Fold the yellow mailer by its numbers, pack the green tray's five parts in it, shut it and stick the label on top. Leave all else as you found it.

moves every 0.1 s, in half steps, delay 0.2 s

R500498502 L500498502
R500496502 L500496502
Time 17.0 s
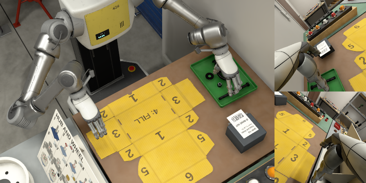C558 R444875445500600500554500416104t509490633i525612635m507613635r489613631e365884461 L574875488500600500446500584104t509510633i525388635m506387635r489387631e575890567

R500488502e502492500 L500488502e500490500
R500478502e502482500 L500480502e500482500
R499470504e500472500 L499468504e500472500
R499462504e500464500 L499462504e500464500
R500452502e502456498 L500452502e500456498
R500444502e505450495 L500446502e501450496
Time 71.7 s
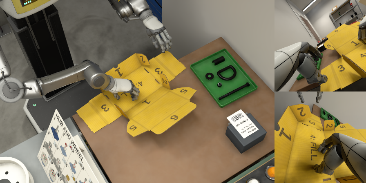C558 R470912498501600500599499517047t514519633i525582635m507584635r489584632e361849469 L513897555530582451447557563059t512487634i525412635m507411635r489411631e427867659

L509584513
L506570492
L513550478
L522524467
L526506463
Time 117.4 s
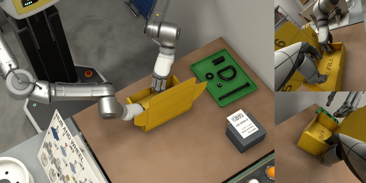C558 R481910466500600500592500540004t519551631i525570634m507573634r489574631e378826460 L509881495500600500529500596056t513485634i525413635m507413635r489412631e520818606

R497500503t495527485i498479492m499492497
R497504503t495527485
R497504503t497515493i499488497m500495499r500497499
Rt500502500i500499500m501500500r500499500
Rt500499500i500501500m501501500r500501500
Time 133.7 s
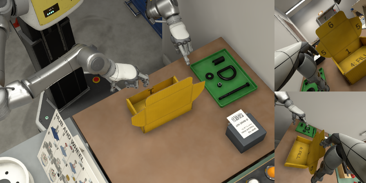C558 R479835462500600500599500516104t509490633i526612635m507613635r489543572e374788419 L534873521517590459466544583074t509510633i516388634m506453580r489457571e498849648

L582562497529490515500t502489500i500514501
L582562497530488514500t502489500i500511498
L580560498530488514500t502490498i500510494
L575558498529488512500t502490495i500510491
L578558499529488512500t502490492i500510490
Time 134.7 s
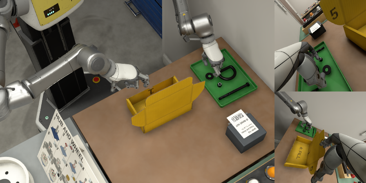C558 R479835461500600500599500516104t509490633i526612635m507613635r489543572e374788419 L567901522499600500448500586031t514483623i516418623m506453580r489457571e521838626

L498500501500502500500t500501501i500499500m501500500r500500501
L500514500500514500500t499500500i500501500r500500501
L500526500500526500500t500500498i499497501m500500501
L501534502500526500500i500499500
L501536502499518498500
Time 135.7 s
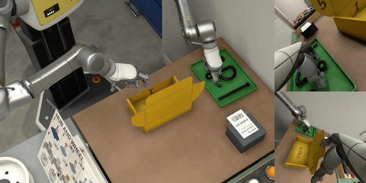C558 R479834462500600500599500516104t509490633i526612635m507613635r489543572e374788419 L567913522500600500464500593029t515480623i517418623m507453581r489457572e522838623

L497496499i500502500
Lt501496499i501505500
Lt501493499i501508500
Lt502490500i501505500
Lt500497500i500505500
Lt500501500i500501500
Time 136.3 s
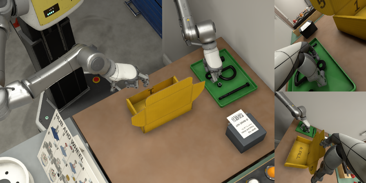C558 R479835462500600500599500516104t509490633i526612635m507613635r489543572e374788419 L567913522500600500464500593019t516474622i518425623m507453581r489457572e522838623

Lt500500499i500503499m500500499r500500499
Lt500496499i501504498m500500496r500500497
hold
Lt500496500i500504500m500500496r500500497
Lt500496500i500504500m500500497r500500497
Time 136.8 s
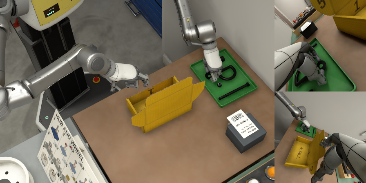C558 R479835462500600500599500516104t509490633i526612635m507613635r489543572e374788419 L567913522500600500464500593017t516473622i518427622m507453577r489457569e522838623

Lm500500497r500500497
Lt500495499i501505499m500500497r500500497
L498498501t500495499m500500497r500499497
L498484501
L497464499
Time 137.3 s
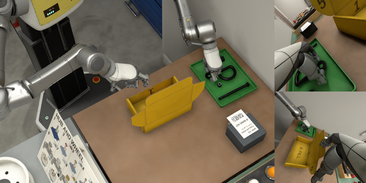C558 R479835462500600500599500516104t509490633i526612635m507613635r489543572e374788419 L567913522500600500464500593017t516473622i518427624m507453572r489456565e522838623

L494438499t500494499i500506498m500499499r500499499
L487424494t500496499i500504498
L462434479t500496499i500504499
L437456462500502500500i501504499
L415476451t500495499i501505498
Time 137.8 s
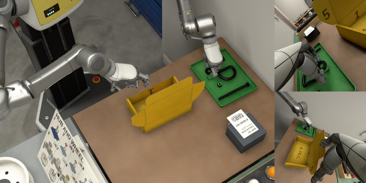C558 R479834462500600500599500516104t509490633i526612635m507613635r489543572e374788419 L564899521500600500463501593017t516473622i518428624m507452571r489455563e524833626

L406482444t500494499
L401486440501502502500t500494499i501506498m500500499r500499499
L402486442m500500498r500499498
L402486442500504500500r500499498
L401488443m500499498
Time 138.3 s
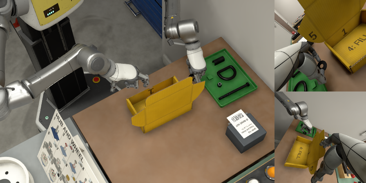C558 R479835462500600500599500516104t509490633i526612635m507613635r489543572e374788419 L542895506500600500465500594017t516473622i518428624m507452570r489454562e521842618

L402488442
L403488444500502500500e482532433
L405486443
L403486444500504500500
L402486442
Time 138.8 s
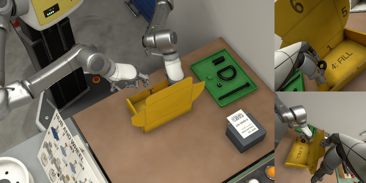C558 R479835462500600500599500516104t509490633i526612635m507613635r489543572e374788419 L518892491500600500466500594017t516473622i518428624m507451568r489454561e516851603

L403488444
L405486443500502500500
L411488448
L440490467
L476496489
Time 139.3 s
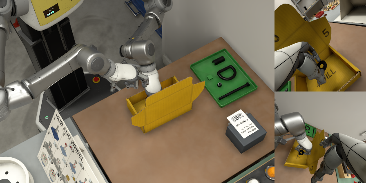C558 R479835461500600500599500516104t509490633i526612635m507613635r489543572e374788419 L494889476500600500468500595017t516473622i518428624m507451568r489454561e507859583

Lt500494498
Lt500496499i500504499m500501501r500500501
Lt500497499i500503499m500501503r500501502
Lm500501504r500501503
L500498500r500501503
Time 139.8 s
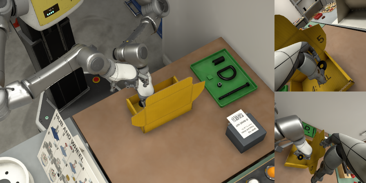C558 R479834462500600500599500516104t509490633i526612635m507613635r489543572e374788419 L491889474500600500468500595017t516472622i518428624m507452569r489454562e506859581

L503500501m500500502
hold
hold
hold
L499534503
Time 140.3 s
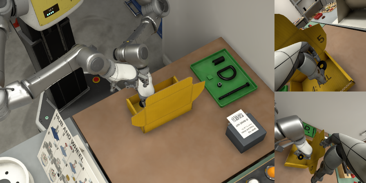C558 R479835461500600500599500516104t509490633i526612635m507613635r489543572e374788419 L492889474500600500468500595017t516473622i518428624m507452572r489455565e506859581

L499568503e485514514
L497586502e481518515
L498580501t500496499
L498570501t500496499i501504498
L499558503t500495499i501505498m500500499r500500499
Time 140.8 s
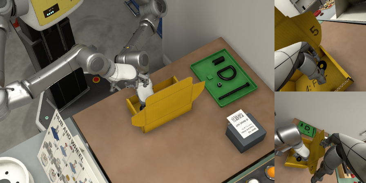C558 R479835461500600500599500516104t509490633i526612635m507613635r489543572e374788419 L492904474500600501469500595017t516472622i517428624m507452572r489455565e502863584

L499542503t500495499i501506498m500500498r500500498
L499528503t500496499i500505499
L499514503t500499500i500501500m500500501r500500501
Lt500501500i500499500
hold
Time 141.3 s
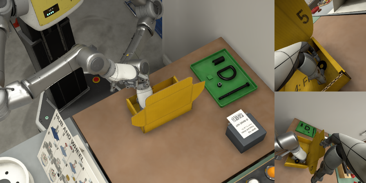C558 R479834461500600500599500516104t509490633i526612635m507613635r489543572e374788419 L492914474500600500469500595017t516473622i518428624m507452571r489455563e499865585

Lt500501500i500498500
Lt500502500i500498500
Lt499504500i499496500
L498498501t499507500i499491500m500500502r500501502
Lt499508501i499487501m500501505r500501504
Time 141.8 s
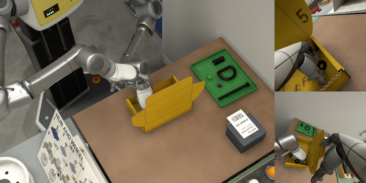C558 R479835461500600500599500516104t509490633i526612635m507613635r489543572e374788419 L492915474500600500468500595020t515475622i517426623m507452572r489455565e499866585

Lt499505501i499488501m500501506r500501505
Li499492501r500501504
Lm500500503
Lt500501500
Li500499501r500500501
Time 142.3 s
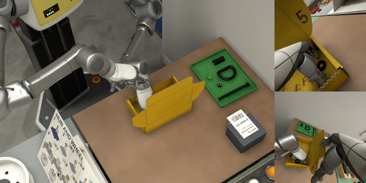C558 R479834461500600500599500516104t509490633i526612635m507613635r489543572e374788419 L492914474500600500468500595033t514481623i516412624m507453579r489457570e499866585

Lt500502500i500501501
Lt500501500i500502501
Li500503501
L499494503t500501502i500501502
L499458503i500501502
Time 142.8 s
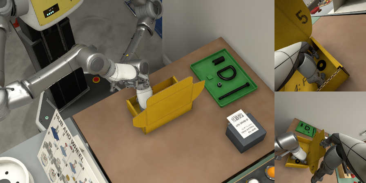C558 R479835461500600500599500516104t509490633i526612635m507613635r489543572e374788419 L492914474500600500468500595033t514483623i516413625m507453580r489457571e499866585

L499416503
L498392501i500501500e537468480
L503392505t500498498i500502498
L524414515t501495497i501505497
L546442527501498502500t501492497i501508497
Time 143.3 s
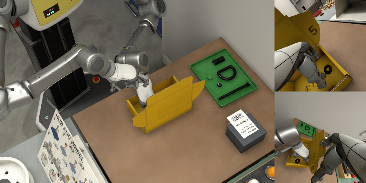C558 R479834461500600500599500516104t509490633i526612635m507613635r489543572e374787419 L492895474501600500468500595033t514483625i516415626m507453580r489457571e505861583

L572470541t501491499i501510499
L589488552500496500500t501493500i501510500
L597498556500496500500i501505500
L597498556500496500500t501497500i501504500
L596498554500496500500t500496500
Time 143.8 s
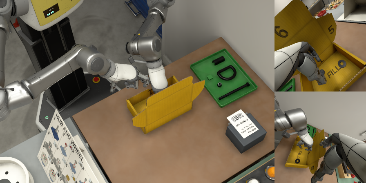C558 R479835461500600500599500516104t509490633i526612635m507613635r489543572e374788419 L510888485500600500466500594016t516473622i518428624m507453580r489457571e514854595

L596500554500496500500t500498499i500503499
L594498553502496499500t500495499i500506498m500500497r500500497e530458552
L596498554502496499500t500499500i500501500m500500501r501500500e528456551
L594498553500494500500t500497500i500502500m500499500r500500499e525460546
L594498553t500501500i500498501m500500502r500500502
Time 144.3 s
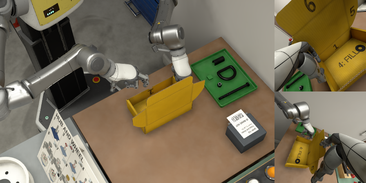C558 R479834461500600500599500516104t509490633i526612635m507613635r489543572e374787419 L535888499500600501463499593009t517468622i518433623m507453578r489457570e521844610

L594498553499496498500
L594500548499496498500t500501500m500500501r500500501
L591508536500496500500
L592512521502496499500
R497500499 L591520500502496499500
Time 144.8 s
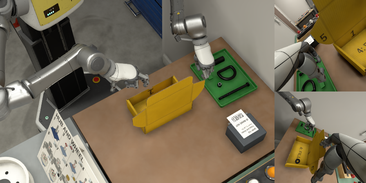C558 R479834462500600500599500516104t509490633i526612635m507613635r489543572e374788419 L559889511499600500460500592010t517468622i518431624m507453580r489457571e525835620

L589528482499496498500
L585536468499494498500
L585540458
L584540452501496497500
L577538454501496497500
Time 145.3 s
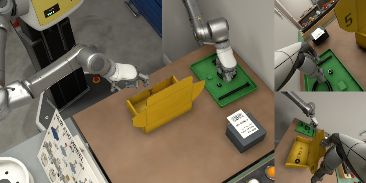C558 R479835462500600500599500516104t509490633i526612635m507613635r489543572e374788419 L583897507499600500456499590011t517468622i518431624m507453580r489457571e529834606

L547522469
L516506487
hold
hold
hold
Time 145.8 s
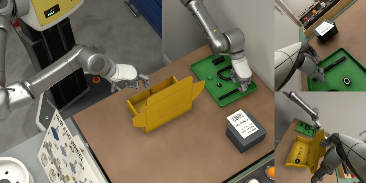C558 R479835461500600500599500516104t509490633i526612635m507613635r489543572e374788419 L594903501499600500455499589011t517468622i518431624m507453580r489457571e530833591

hold
L496498498
L495498496
hold
hold
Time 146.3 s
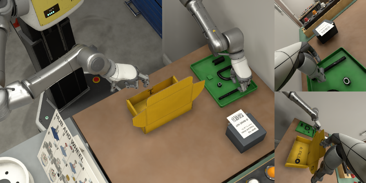C558 R479835461500600500599500516104t509490633i526612635m507613635r489543572e374788419 L594903501500600500455500589011t517468622i518431624m507453580r489457571e530833591

hold
L498520501
L499542503
L498548501
L498538501
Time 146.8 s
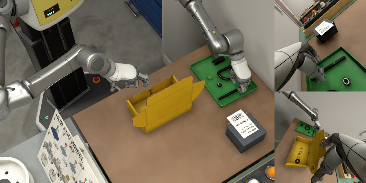C558 R479835462500600500599500516104t509490633i526612635m507613635r489543572e374788419 L594907501500600500455500589011t517468622i518431624m507453580r489457571e529835589

L493524507
L488516515
L487516520
L489514519i499499500
L493506512
